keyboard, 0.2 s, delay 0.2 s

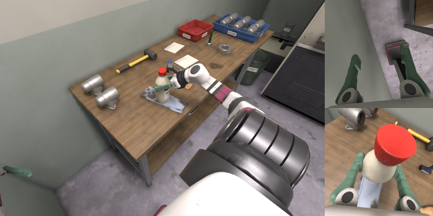R -4 507 585, -74 57 36, 43 0 90, 70. L -517 559 123, 0 100 0, 69 0 72, 100. Camera 626, 0 77 64, 100 0 0

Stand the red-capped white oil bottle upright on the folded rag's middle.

R> z30
